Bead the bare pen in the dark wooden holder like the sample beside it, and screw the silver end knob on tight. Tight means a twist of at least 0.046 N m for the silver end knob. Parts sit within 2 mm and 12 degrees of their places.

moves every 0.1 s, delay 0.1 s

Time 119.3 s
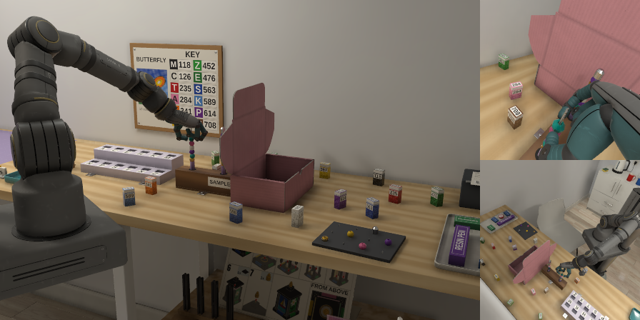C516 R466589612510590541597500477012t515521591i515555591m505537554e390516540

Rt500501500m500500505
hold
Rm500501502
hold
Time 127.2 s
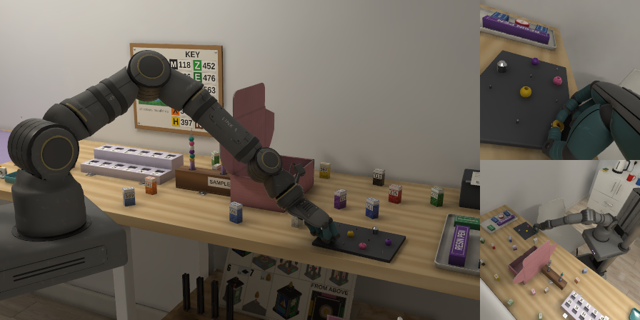C516 R545622517534591524559500419003t515527590i516548591m506537555e450533534

R499485500
R495473501
R487464503501501500500
R470461509501502499500m500501499
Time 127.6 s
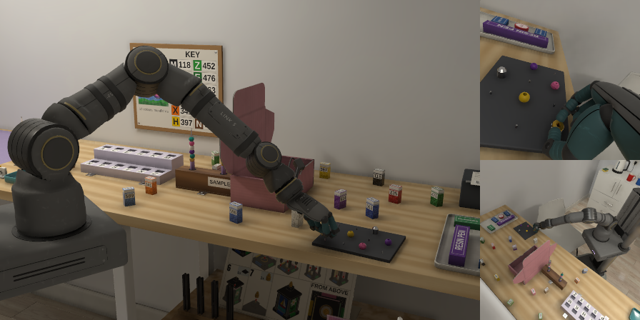C516 R544616517534591525559500419003t515527590i516548591m506537553e447529534

R453462513501504499500
R439466518501505499500e439467516
R432468520501506499500e431469514
R428470521501506499500
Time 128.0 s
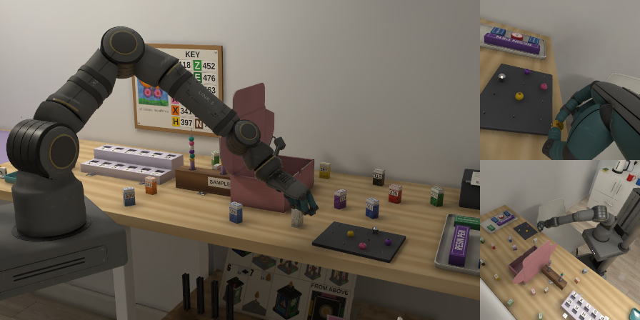C516 R529605522536590524556500417004t515527590i516548591m505538553e431519538

R428471522501506499500
R428473525501506500500
R429474528501506500500
R431477534500505501500
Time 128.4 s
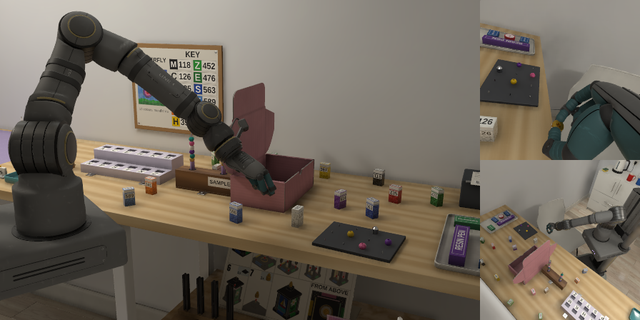C516 R508596529539589523551500414004t515527590i516548591m505538553e408513539

R433479539499504501500
R437483545499503502500
R440486551499503503500
R445490557498502504500e466503490
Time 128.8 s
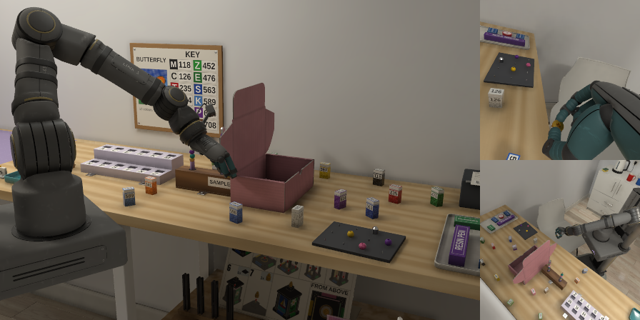C516 R490591540539590521548500412004t515527590i516548591m505538553e393512536

R450493562498500504500
R455494566497497504500
R460494569498493504500
R466492572499488504500
